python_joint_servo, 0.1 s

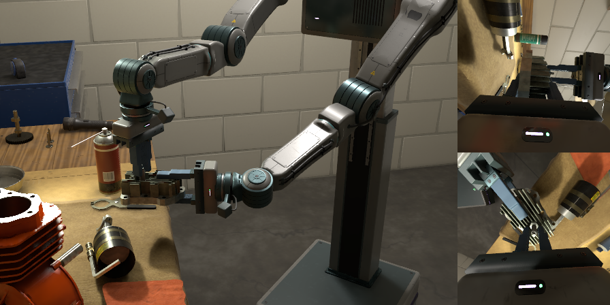R joints 65 -5 31 -2 -95 94, 812 -183 168, -1 0 -100, 100 0 -1, 18. L joints 43 -16 29 93 -48 -22, 790 -143 124, 49 -87 -1, 0 -1 100, 46. Torso joints 888. Camera 1632 598 709, -76 -51 -41, -56 83 -1
right.servo_j([1.128, -0.080, 0.536, -0.036, -1.666, 1.636])
right.gripper.move(0.018)
left.servo_j([0.751, -0.278, 0.512, 1.617, -0.837, -0.383])
left.gripper.move(0.046)
torso.move(0.888)

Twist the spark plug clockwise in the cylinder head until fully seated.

right.servo_j([1.124, -0.080, 0.545, -0.040, -1.671, 0.956])
left.servo_j([0.747, -0.278, 0.519, 1.621, -0.840, -0.384])
left.gripper.move(0.036)
